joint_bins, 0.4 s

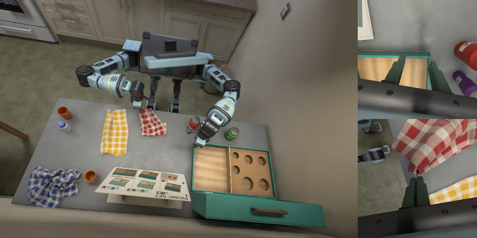R joints 144 42 -86 123 -72 95 -8, 422 -153 87, 0 0 -100, 100 1 0, 2. L joints 157 27 -111 64 -59 90 -71, 647 209 161, 4 -13 -99, -97 24 -7, 46. Torso joints 225. Base. Camera 973 3 1111, -44 10 -90, -6 99 13

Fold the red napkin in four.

138 124 144 121 121 124 121 4 128 128 128 128 128 128 128 106 128 128 128 128
